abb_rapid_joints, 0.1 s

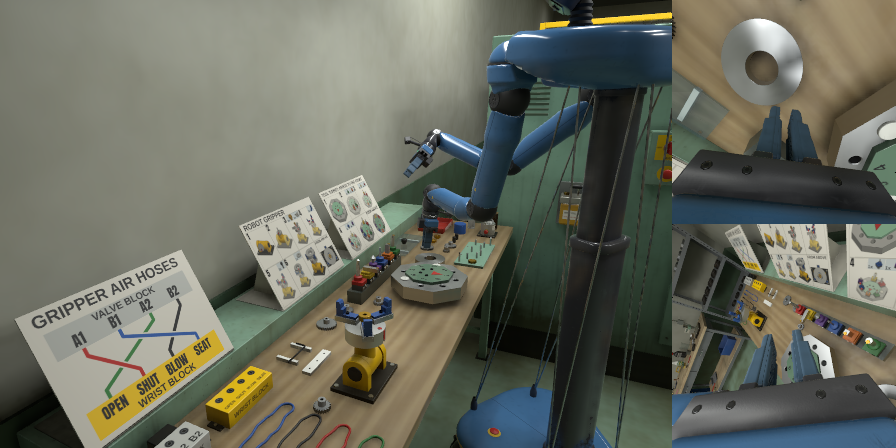R joints -26 41 71 59 -94 156, 534 220 1215, -27 82 -51, 80 -10 -59, 22. L joints -11 9 84 -3 -88 77, 508 144 904, 10 3 -99, -91 41 -7, 13. Torso joints 832. Base. Camera -871 1334 1542, 84 -46 -29, -49 -87 -3
T_ROB_R: MoveAbsJ [-26.2,40.8,70.9,59.1,-94.5,155.9], vmax, fine, tool0;
T_ROB_R: g_MoveTo 22.5;
T_ROB_L: MoveAbsJ [-11.0,9.1,84.4,-3.0,-88.4,76.8], vmax, fine, tool0;
T_ROB_L: g_MoveTo 12.7;
Set_torso [832.0];
Set_base [0.0,0.0,0.0];

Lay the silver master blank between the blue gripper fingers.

T_ROB_R: MoveAbsJ [-26.2,40.9,70.7,59.1,-94.5,155.8], vmax, fine, tool0;
T_ROB_L: MoveAbsJ [-13.6,16.8,69.9,-0.4,-85.3,75.7], vmax, fine, tool0;
Set_base [-0.2,0.1,0.0];
